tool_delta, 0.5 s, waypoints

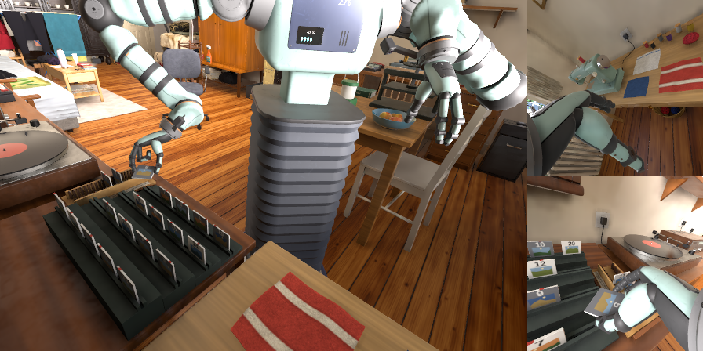R -292 378 609, -2 83 -56, -100 -2 1, 30, tips 13 10 104, 12 68 105, 5 38 53. L 312 157 462, 0 100 0, -13 0 99, 81, tips 13 10 103, 18 -89 104, 3 -90 105. Base. Camera 1217, 4 52 85, 100 -7 0

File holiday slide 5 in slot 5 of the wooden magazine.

R498529482500441527485t501509499i501491499m500500500 L500500500500500500500 B500500500
